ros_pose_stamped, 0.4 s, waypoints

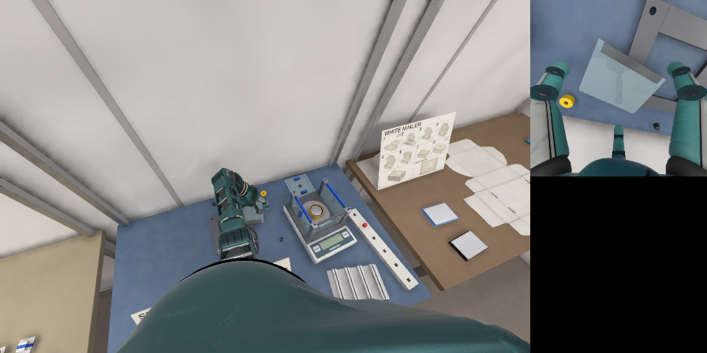R 522 -79 60, 0 0 -100, 21 98 0, 148, tips 0 -84 152, 73 42 153, -73 42 153. Base. Camera 99 -22 875, 56 -18 -81, -30 -95 0
pose: {position: {x: 0.5223, y: -0.0795, z: 0.0601}, orientation: {x: 0.104, y: 0.995, z: 0.001, w: 0.001}}
gripper: {position: 0.1478}
thumb: {thumb_x: 0.0000, thumb_y: -0.0840, thumb_z: 0.1523}
index: {index_x: 0.0732, index_y: 0.0422, index_z: 0.1526}
middle: {middle_x: -0.0729, middle_y: 0.0421, middle_z: 0.1527}
base: {forward: 0.0000, left: 0.0000, turn_left: 0.000}

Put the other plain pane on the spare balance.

pose: {position: {x: 0.5247, y: -0.0812, z: 0.0131}, orientation: {x: 0.105, y: 0.994, z: -0.003, w: -0.001}}
index: {index_x: 0.0729, index_y: 0.0426, index_z: 0.1526}
middle: {middle_x: -0.0726, middle_y: 0.0424, middle_z: 0.1527}
